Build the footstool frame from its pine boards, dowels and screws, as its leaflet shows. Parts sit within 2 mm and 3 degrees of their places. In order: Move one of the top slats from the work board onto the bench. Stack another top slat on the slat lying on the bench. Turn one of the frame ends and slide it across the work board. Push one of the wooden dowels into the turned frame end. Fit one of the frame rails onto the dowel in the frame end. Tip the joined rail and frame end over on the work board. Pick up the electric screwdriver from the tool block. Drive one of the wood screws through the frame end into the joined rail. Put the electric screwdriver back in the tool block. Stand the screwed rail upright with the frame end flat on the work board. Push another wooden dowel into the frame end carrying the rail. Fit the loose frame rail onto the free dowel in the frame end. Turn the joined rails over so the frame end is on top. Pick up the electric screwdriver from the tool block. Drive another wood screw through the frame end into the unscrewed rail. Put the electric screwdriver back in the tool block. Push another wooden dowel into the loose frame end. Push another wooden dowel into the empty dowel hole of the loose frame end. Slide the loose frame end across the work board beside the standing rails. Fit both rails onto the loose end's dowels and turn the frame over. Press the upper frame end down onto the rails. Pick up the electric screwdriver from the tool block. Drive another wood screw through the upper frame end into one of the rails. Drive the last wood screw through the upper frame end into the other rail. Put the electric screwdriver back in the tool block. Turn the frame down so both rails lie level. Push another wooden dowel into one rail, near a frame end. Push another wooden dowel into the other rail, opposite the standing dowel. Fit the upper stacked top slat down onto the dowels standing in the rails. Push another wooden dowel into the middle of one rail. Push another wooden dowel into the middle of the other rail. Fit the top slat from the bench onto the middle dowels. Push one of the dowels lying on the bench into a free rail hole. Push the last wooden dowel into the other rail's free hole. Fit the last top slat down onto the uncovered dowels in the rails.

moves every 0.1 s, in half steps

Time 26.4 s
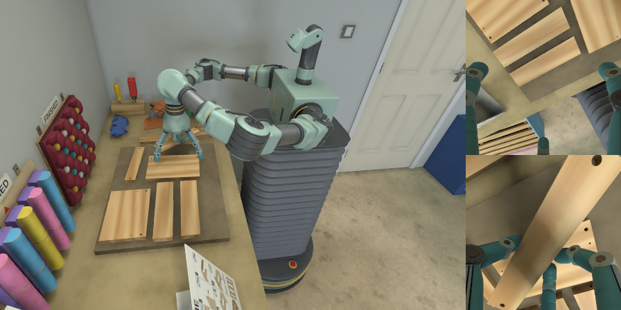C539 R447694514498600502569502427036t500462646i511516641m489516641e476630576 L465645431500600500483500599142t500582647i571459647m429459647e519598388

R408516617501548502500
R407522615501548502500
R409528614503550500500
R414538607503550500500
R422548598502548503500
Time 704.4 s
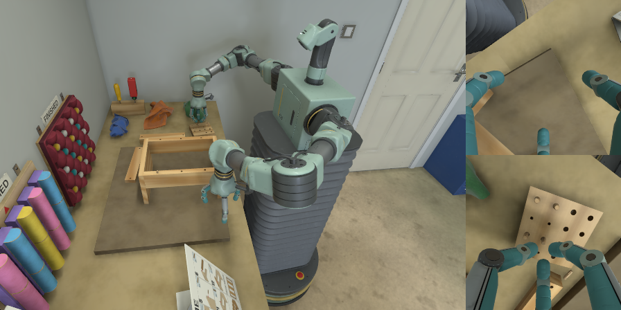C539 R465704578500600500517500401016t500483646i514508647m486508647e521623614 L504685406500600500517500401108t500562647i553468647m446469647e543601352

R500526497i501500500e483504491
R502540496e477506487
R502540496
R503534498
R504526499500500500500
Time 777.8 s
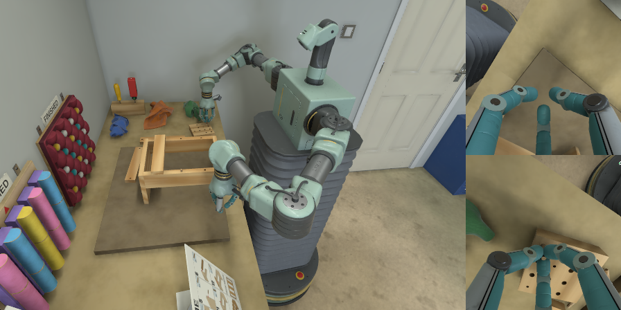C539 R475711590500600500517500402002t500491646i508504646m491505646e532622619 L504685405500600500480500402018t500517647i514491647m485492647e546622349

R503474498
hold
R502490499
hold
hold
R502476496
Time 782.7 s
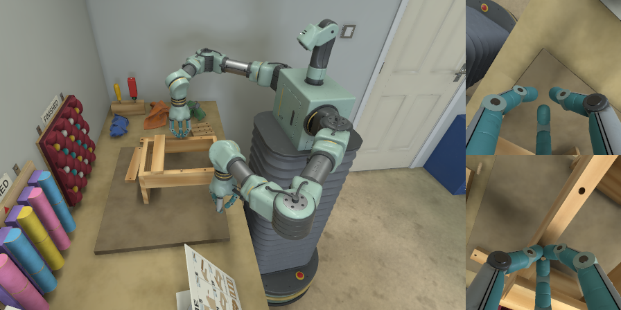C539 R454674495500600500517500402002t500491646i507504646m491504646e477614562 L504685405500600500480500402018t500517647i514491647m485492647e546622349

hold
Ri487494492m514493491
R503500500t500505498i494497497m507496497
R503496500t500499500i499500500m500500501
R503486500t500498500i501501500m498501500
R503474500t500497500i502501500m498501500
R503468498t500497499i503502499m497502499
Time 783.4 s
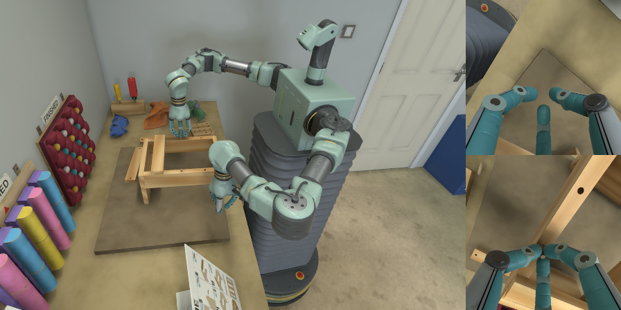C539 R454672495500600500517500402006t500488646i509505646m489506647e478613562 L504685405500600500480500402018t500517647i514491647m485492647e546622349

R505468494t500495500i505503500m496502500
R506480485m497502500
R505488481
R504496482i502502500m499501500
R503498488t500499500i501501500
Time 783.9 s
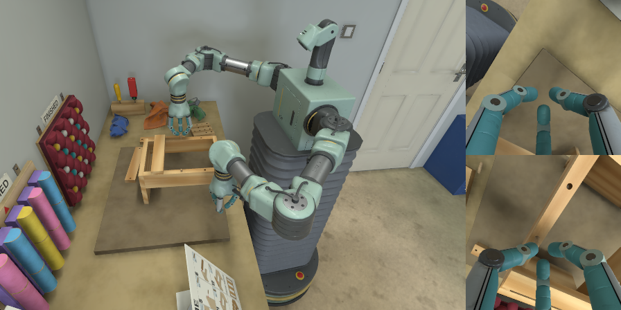C539 R455668492500600500517500402016t500484646i514508646m486508646e477610559 L504685405500600500480500402018t500517647i514491647m485492647e546622349

R504504495
R503512500
R504520505
R502524506
R502528506
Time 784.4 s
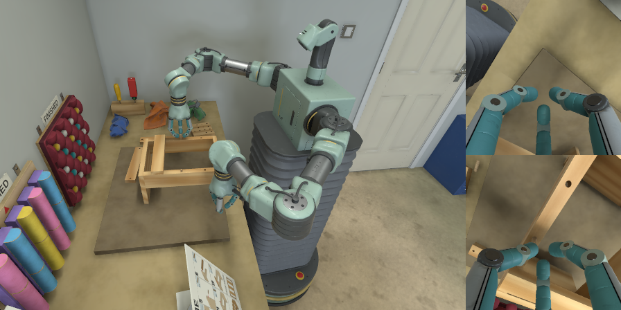C539 R455670492499600500517500402016t500484646i514508646m485508646e477612559 L504685405500600500480500402018t500517647i514491647m485492647e546622349

R504534505
R504540505t500498502
R505544506t500496503
R505550506t500495504
R506552505t500493505
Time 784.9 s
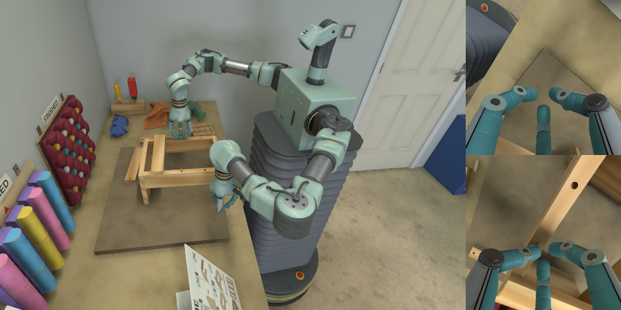C539 R455674493498600500517501401013t500488643i514508646m485508646e477614560 L504685405500600500480500402018t500517647i514491647m485492647e546622349

R507550502t500491506
R506544501t500489507
Rt500487508
Rt500485509
Rt500483509
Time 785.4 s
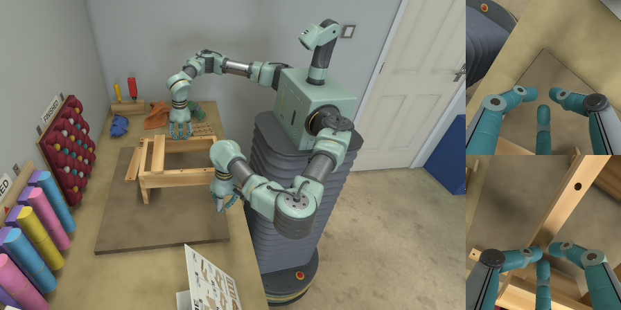C539 R455675493498600501517501401013t500490642i514508646m485508646e477615560 L504685405500600500480500402018t500517647i514491647m485492647e546622349

R506538498t500482510
R505522494t500481510
R504502492t500480510
R504488492t500480508
R503478498t500482506
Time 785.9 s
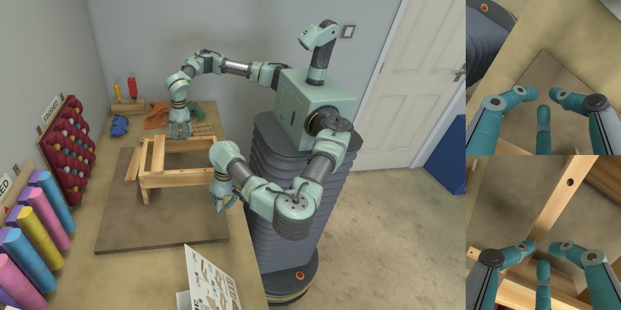C539 R455673491500600501517501402024t500473651i514508646m485508646e476613558 L504685404500600500480500402018t500517647i514491647m485492647e546622349

R502478503t500490502
Rt500509496
Rt500514495
hold
Rt500506497
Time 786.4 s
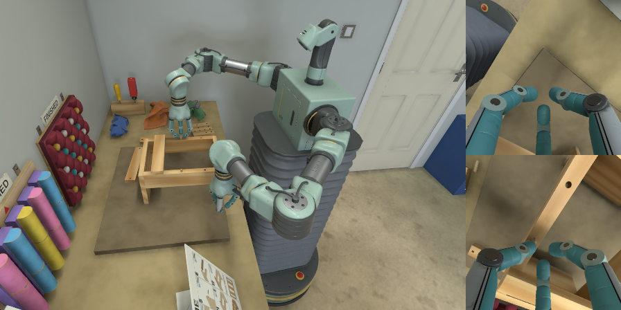C539 R455671492500600500517500402018t500481648i514508646m485508646e477612559 L504685405500600500480500402018t500517647i514491647m485492647e546622349

hold
Rt500501499
hold
R503498500
hold
hold
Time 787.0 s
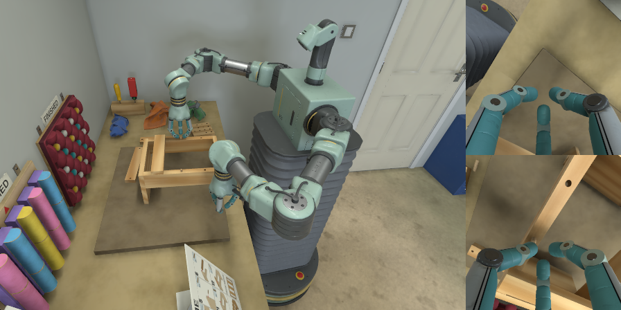C539 R455671491500600500517500402017t500483646i514508646m485508646e477612559 L504685405500600500480500402018t500517647i514491647m485492647e546622349

hold
R496490518t500495500i505503500m496503500
R489484539t500487500i512507500m488507500
R477476571t500479500i519511500m481511500
R469480597t500475500i523513500m477513500
R459490623t500480500i519511500m481511500
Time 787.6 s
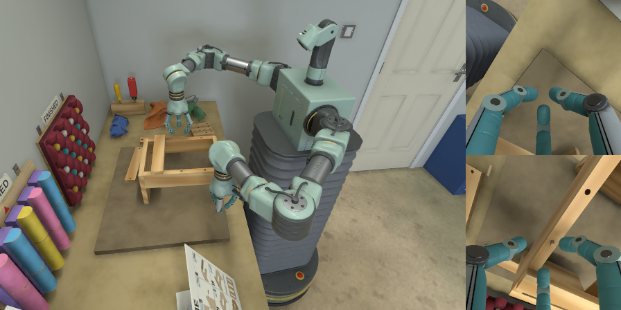C539 R451668501500600500517500402055t500463646i531518647m470518647e479610566 L504685405500600500480500402018t500517647i514491647m485492647e546622349

R456508636
R454530637
R456550633
R458570626
R461584616
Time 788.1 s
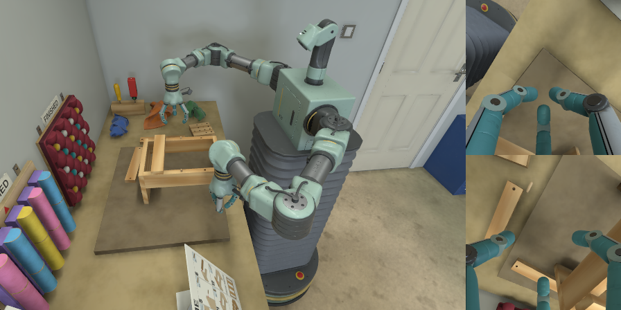C539 R441675530500600500517500402081t500451646i542524646m458524646e488614584 L504685405500600500480500402018t500517647i514491647m485492647e546622349

R467600604e519542531
R471608590e515550519
R478612570e509552508
R484606551
R494586528
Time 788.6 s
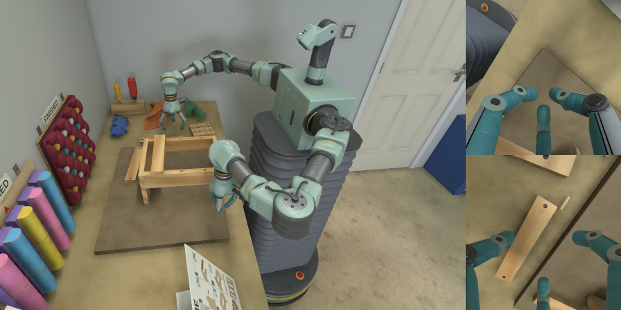C539 R435699549500600500517500402081t500451646i542524646m458524646e492624589 L504685405500600500480500402018t500517647i514491647m485492647e546622349

R499560511
R503530500
hold
R503500498
hold
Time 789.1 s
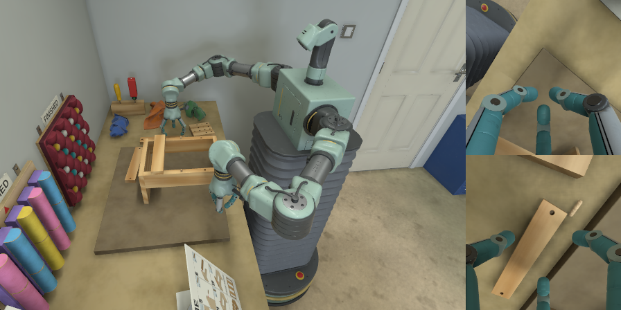C539 R434708551500600500517500402081t500451646i542524646m458524646e492629588 L504685405500600500480500402018t500517647i514491647m485492647e546622349

hold
hold
hold
R504494499
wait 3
R503518500500502500500
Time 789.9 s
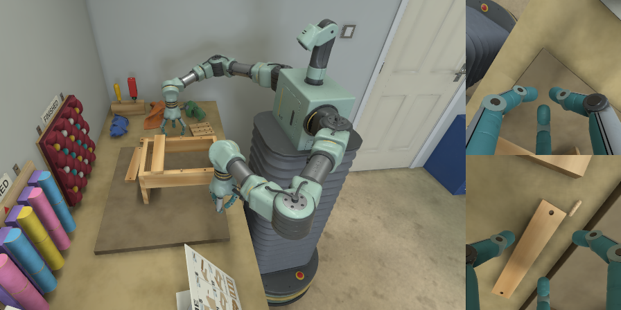C539 R434707551500600500517500402081t500451646i542524646m458524646e492629588 L504685405500600500480500402018t500517647i514491647m485492647e546622349

R504540499
R504562499
R503564498
R502556499
R503540498
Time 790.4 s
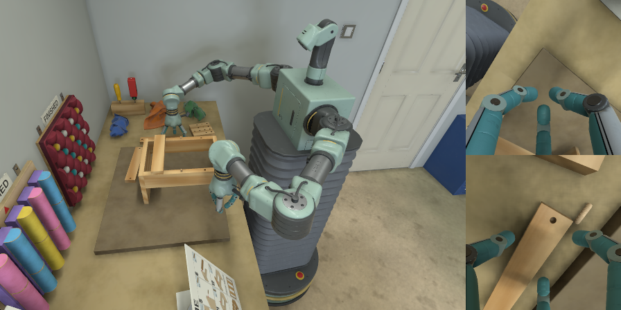C539 R434719551500600500517500401081t500451646i542524646m458524646e491635586 L504685405500600500480500402018t500517647i514491647m485492647e546622349

R503520500
hold
R503498500
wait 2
Rt500509500i493496500m507496500
Rt500512500i490494500m510494500
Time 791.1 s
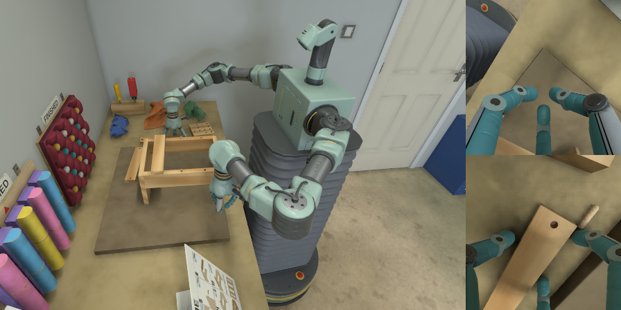C539 R435722551500600500517500401079t500453646i542524646m458524646e491637585 L504685405500600500480500402018t500517647i514491647m485492647e546622349

Rt500511500i490494500m510494500
Rt500506499i491495499m509495499
Rt500517495i478487493m522488493
Rt500528489i468480484m532481484
Rt500531487i470480483m530480483
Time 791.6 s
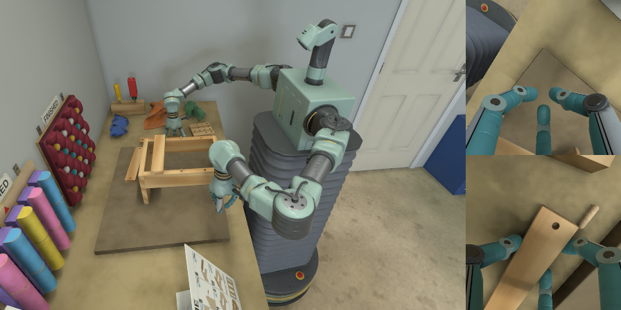C539 R435722551500600500516500401050t500462646i525518645m475518645e491637585 L504685405500600500480500402018t500517647i514491647m485492647e546622349

Rt500530490i484482491m516482491
Rt500523493i496487498m503487498
Rt500517496i504492502m496492502
Rt500514498i508494503m492494503
Rt500511498i510496503m489496503
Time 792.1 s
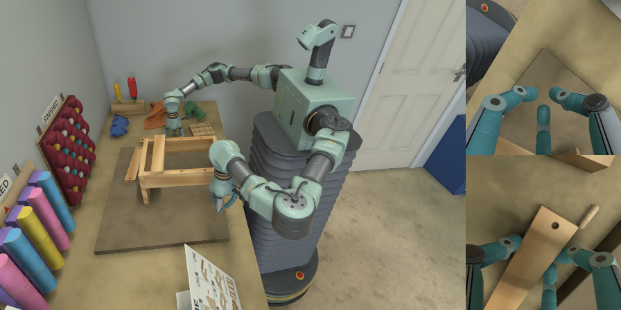C539 R435722551500600500516500401037t500462647i512517642m488517642e491637585 L504685405500600500480500402018t500517647i514491647m485492647e546622349

Rt500518495i502491499m498491499
R502498499t500528490i486484490m514484490
R503500498503500500500t500533486i477480482m524480482
Rt500533486i478480483m522480483
R503500498504500499500t500537485i483480487m517480487
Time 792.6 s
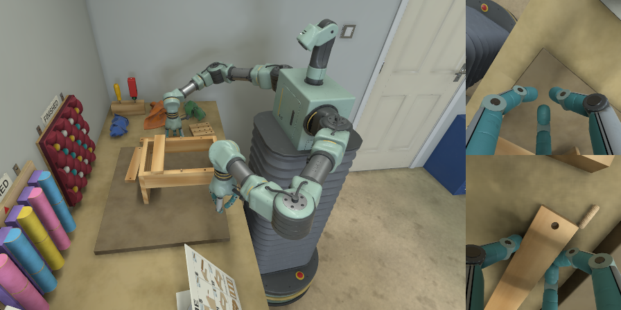C539 R435722551500600501517501401033t500463647i507517639m494517639e491637585 L504685405500600500480500402018t500517647i514491647m485492647e546622349

R502498496503500500500t500536485i488480490m512480490
R502498496503500500500
R503500498503500500500
R503500498i488479488m512479488
hold
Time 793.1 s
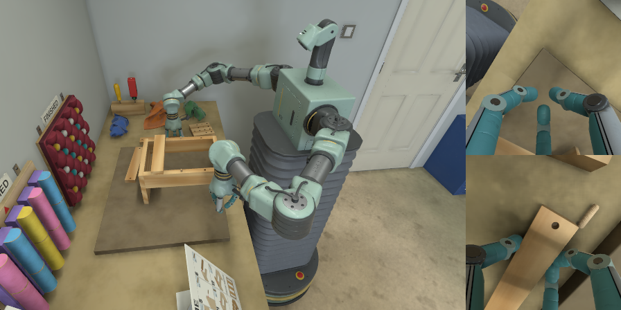C539 R435723550500600503516503401033t500463647i507517640m494517640e490637583 L504685405500600500480500402018t500517647i514491647m485492647e546622349

hold
R503480500 L501492502505506504500t500508500i507496500m493495500
R504462499 L501484504510514510500t500517500i515492500m486491500
R503440498497502500500 L497466512519524518500t500524500i521488500m479488500
R504424495492502496500 L493448521524532524500t500525500i523487500m477487500
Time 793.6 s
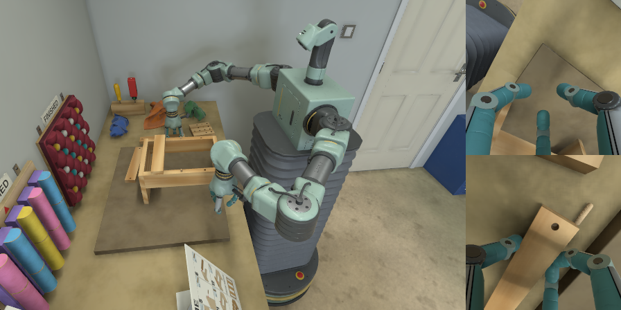C539 R435719550500600504516504401033t500463647i506517640m494517640e490634585 L504684406497600504475503403037t500528647i523487647m477487647e549622347

R509400485484504489500 L489430531530540532500
R513380475477506483500 L483418541532546538500
R518366458472506476500 L478414547533548543500
R522362450469508473500 L476414551530546545500m499499500
R525360440467508470500 L473418554530544548500
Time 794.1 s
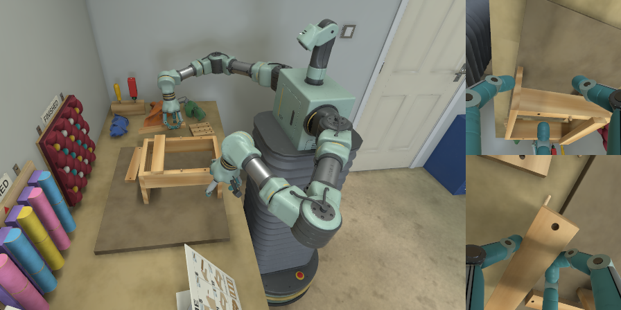C539 R438693543513598487511485402033t500463647i506517640m494517640e490624587 L499666416475591533441512420081t500549647i542476647m458476647e558622343

R530362434465508469500 L473422556528544552500
R532366430465508469500 L471428558526542556500
R534370426464508467500 L471434560523538558500
R536374422463508465500 L469438562521534560500e498524504
R537376418462508464500 L467444566519532561500e491528505
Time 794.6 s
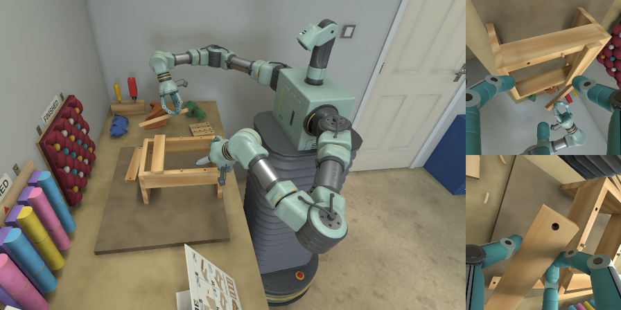C539 R445664527534585460498458409033t500463647i506517640m494517640e488616583 L491650429455568558418494444081t500549647i542476647m458475647e561626342

R539382414462508464500e481488469 L464450568519530564500
R543386411461508462500e484496472 L464458571517526565500
R544390407458508459500 L461462573516522569500
R546396403456506456500 L459470577514518570500
R547404398452506451500 L455478583514516570500
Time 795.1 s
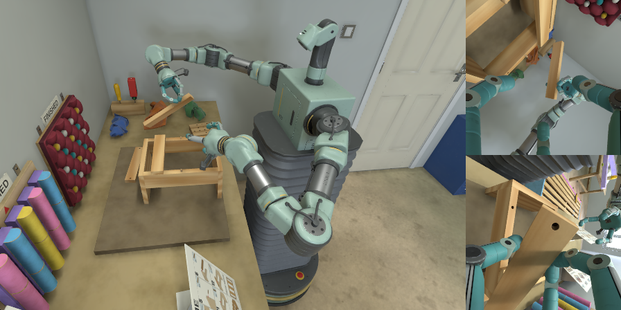C539 R454638506553556436477437426033t500463647i506517640m494517640e485615578 L482640446443534575420458458081t500549647i542476647m458475647e555635346

R549414394451506450500 L451486586513512569500
R546430403452506448500 L448492586511508563500
R540448418456504453500 L449498580509502554500
R528468445466502463500 L459498565506500534500
R518482468475502474500 L471498548
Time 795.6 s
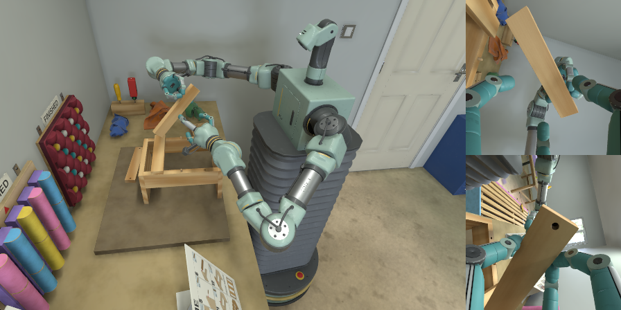C539 R463623486562510423450429450033t500463647i506517640m494517640e482628573 L470638464440502580442430458081t500549647i542476647m458475647e543657361

R510492487 L484496525
R508496497494502495500 L496496511501500502500
hold
R504498499
hold
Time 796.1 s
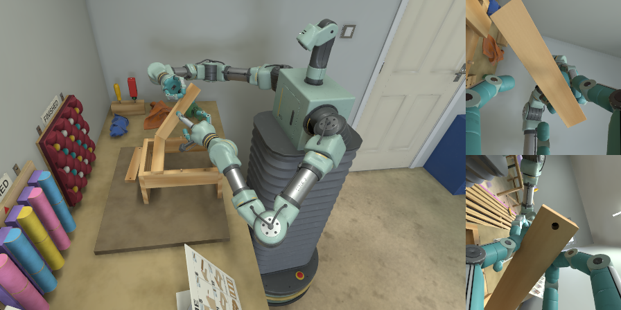C539 R464622485562502422445430455033t500463647i506517640m494517640e483631573 L468637467440500580444429458081t500549647i542476647m458475647e540659364

hold
hold
R504498499
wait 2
L491496515498500497500
L476496528495500494500e460480521
L466496544494500495500e446480534
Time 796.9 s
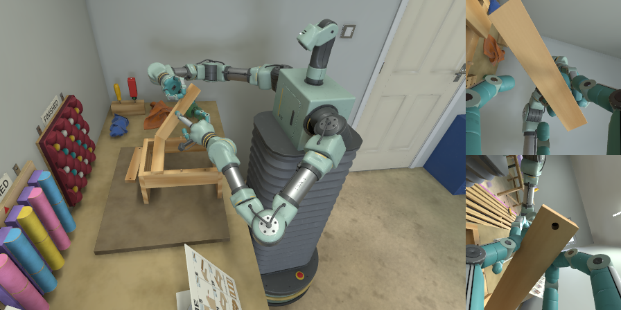C539 R464622484562502422445430455033t500463647i506517640m494517640e483631573 L466637469440502580442430458081t500549647i542476647m458475647e537658366

L464498548495500496500e448486540
L472498542e458496540
L479496532e470498530
L492498516
hold
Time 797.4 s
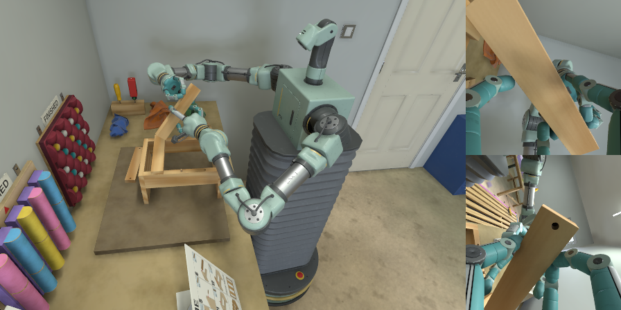C539 R464622485562502422445430455033t500463647i506517640m494517640e483631573 L459637477440504580441430460081t500549647i542476647m458475647e529657373

hold
hold
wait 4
L506496501
hold
hold
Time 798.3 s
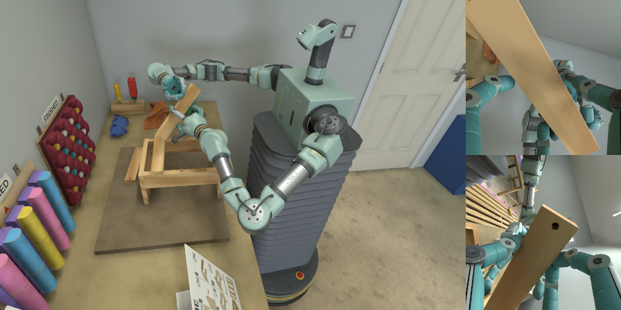C539 R464622485562502422445430455033t500463647i506517640m494517640e483631573 L459637477440504580441430460081t500549647i542476647m458475647e529657373

hold
Lt500496500i496502500m504502500
Lt500488500i490506500m510506500
Lt500488500i490506500m510506500
Lt500497499i495503499m504503499
Lt500490497i487508496m513508496
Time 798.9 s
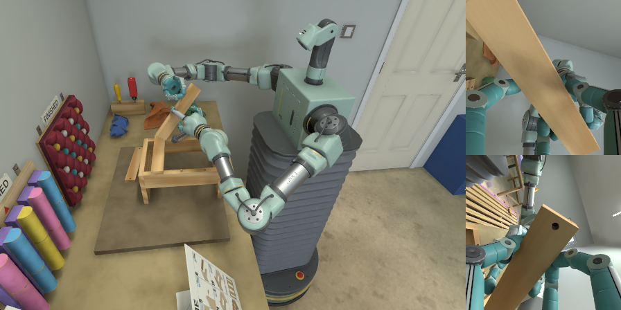C539 R464622485562502422445430455033t500463647i506517640m494517640e483631573 L459637477440504580441430460062t500540647i534480647m466480647e529657373

Lt500481494i477513491m523513491
Lt500475492i472516488m528516488
Li480515491m519515491
Lt500475492i491515495m509515495
Lt500481495i505512501m496512501
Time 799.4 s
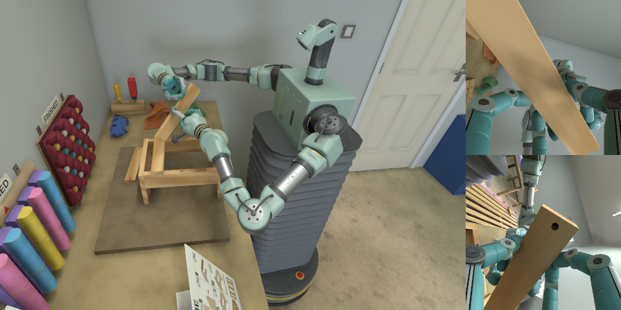C539 R464622484562502422445429455033t500463647i506517640m494517640e483631573 L459637477440504580441430460039t500538646i515484642m485484642e529657373

Lt500485497i511510503m490510503
Lt500488498i512507503m488507503
Lt500482496i510507502m489507502
L503498500500498500500t500475492i497514496m502515496
Lt500469488i485520490m515520490
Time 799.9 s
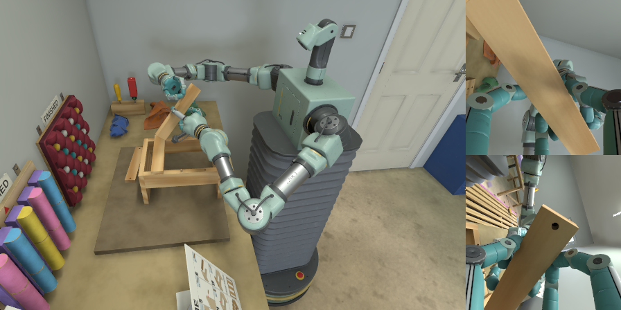C539 R464622485562502422445429455033t500463647i506517640m494517640e483631573 L459637477440505580441430460047t500539647i523484645m477484645e529657373

L504498502503498500500t500468488
L504498502503498500500t500472490m513520491
L504500502502496503500i480515488m520515488
hold
L504500502501498502500i484515490m517515490
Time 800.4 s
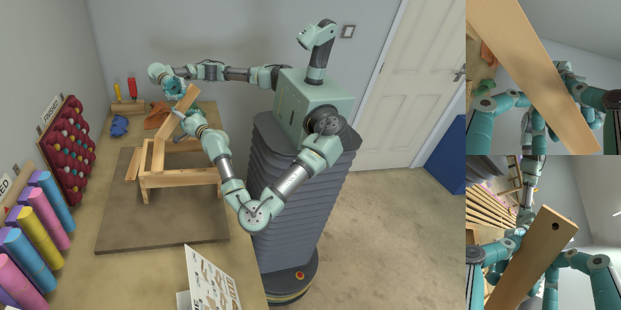C539 R464622485562502422445430455033t500462647i506517640m494517640e483631573 L459638478438503578443429457037t500538647i512484641m488484641e530661375

Li493516494m508516494
Li496517495m505516495
Li496518495m504517495
hold
Li497518495m503518495
hold
Rt500528490i489487491m512488491 Li498519495m502518495
Rt500510498i497494498m503494498 L504498499501498502500
Rt500499500i501500500m499500500 Li499519495m501518496
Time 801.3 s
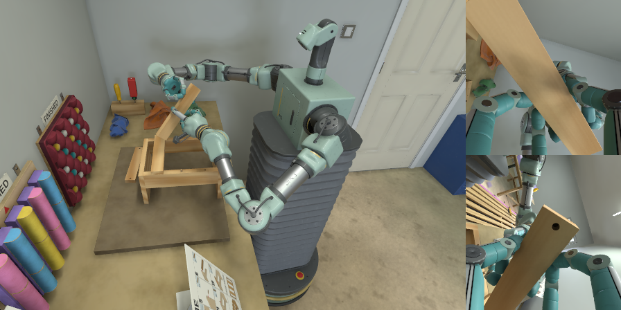C539 R464622485562502422445430455033t500462647i506517640m494517640e483631573 L459638478438502578443430457036t500539647i512484642m488485641e530661376

Rt500497500i502501500m498501500
Rt500497499i503501500m497501500 L502496499500500500500i500520496m500519496
Rt500497499i504502500m496502500
Rt500489500i524507505m477507505 Li501520496m499519496
Rt500486500i529507506m471507506 L504496499
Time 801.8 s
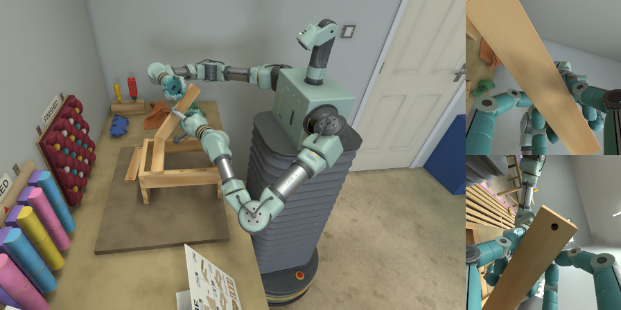C539 R464622485562502422445429455045t500456646i513520641m487520641e483631573 L459638478437502578443430456036t500539647i513485642m488485642e530662376

Rt500491500i527505505m473505505 L504496499t500471489i502520495m498520496
Rt500499500i517502502m483502502
Rt500505500 Lt500470489i503521495m497520496
hold
Ri502500500m498500500 Li504520496m496520496
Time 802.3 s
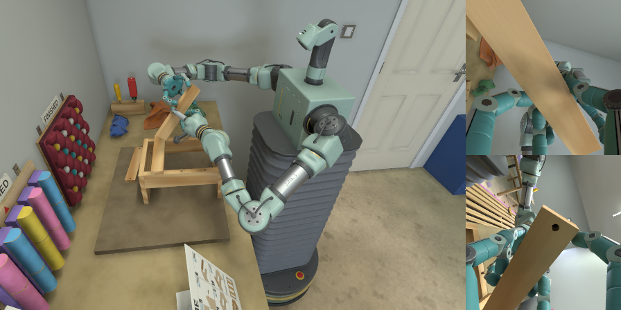C539 R464622485562502422445429455080t500451646i541524646m459524646e483631573 L459638478437502578444430456036t500540647i513486642m487486642e530662376

hold
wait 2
R503498500
R491496517
R476496534
R467496546
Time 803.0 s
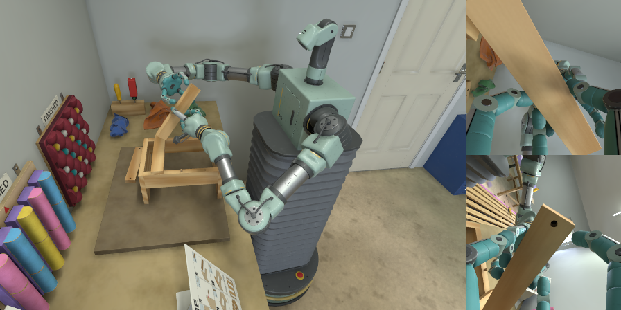C539 R461622488562502422445429455080t500451646i542524646m458524646e483631573 L460638478437502578444430456036t500540647i513486642m487486642e530662376

R468496543
R479496529
R493496513
hold
hold
hold
